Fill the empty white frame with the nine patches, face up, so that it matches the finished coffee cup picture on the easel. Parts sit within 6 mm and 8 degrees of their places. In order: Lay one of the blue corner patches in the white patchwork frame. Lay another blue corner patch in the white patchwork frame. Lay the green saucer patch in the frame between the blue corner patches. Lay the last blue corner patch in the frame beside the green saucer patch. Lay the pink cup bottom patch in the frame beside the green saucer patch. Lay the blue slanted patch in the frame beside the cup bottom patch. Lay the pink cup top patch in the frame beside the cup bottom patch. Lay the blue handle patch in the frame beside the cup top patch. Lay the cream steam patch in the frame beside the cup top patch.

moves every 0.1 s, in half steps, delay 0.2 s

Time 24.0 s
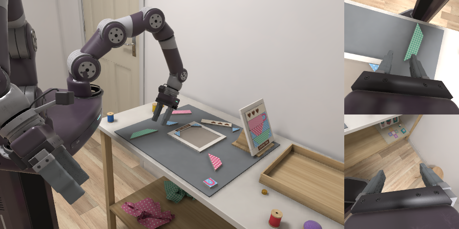C526 R462587345565573479520457412094e409497403 L491644520464586464431501572046e480534525

L468500546502568497500
L473500547502566497500
L480498546502566497500
L486498544500568496500
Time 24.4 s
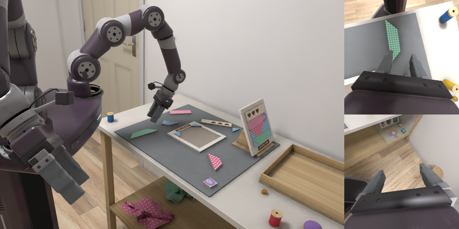C526 R462587345565573479520457412094e409497403 L483644529454588487473501596046e480532523

L493498541500568496500
L498500537499568497500
L503500533499568497500
L506500528499568497500
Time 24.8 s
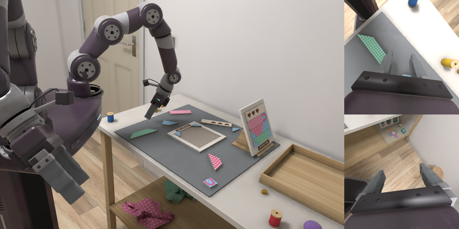C526 R462587345565573479520457412094e409497403 L480644538456589509521500598046e478530521

L510498521499568497500
L514498516498566496500
L515498510498566496500
L513500501497566498500
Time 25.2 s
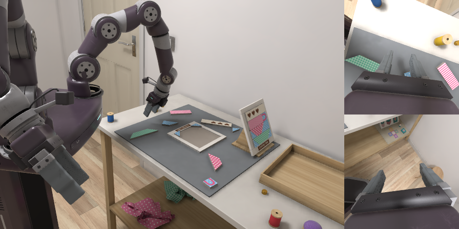C526 R462587345565573479520457412094e409497403 L481644544467590528565500576046e477528518

L515500495497566498500e487490487
L515498488497566498500e484490488
L515498481497566498500e480488487
Re498502503 L512500474496566500500e472492484
